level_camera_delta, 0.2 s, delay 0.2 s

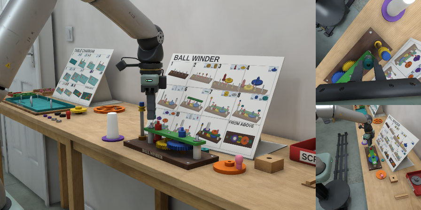R -22 228 1133, 0 100 0, 7 0 100, 24. Base. Camera 328, 0 17 98, 100 1 0

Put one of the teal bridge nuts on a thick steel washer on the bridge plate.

R499520500500504500476
